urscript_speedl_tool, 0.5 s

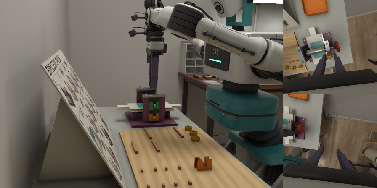R 48 131 1333, 0 100 0, -19 0 98, 60. L 50 197 1100, 0 100 0, -12 0 99, 31. Base. Camera 1122, 0 21 98, 100 -2 0

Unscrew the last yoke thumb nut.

speedl(in_tool([0.000, 0.000, 0.000, 0.00, 0.00, 0.00]), a=5) # right
rq_move(136) # right
speedl(in_tool([0.002, 0.000, 0.000, -0.01, 0.00, 1.81]), a=5) # left
rq_move(255) # left
set_base([0.000, 0.000, 0.000])
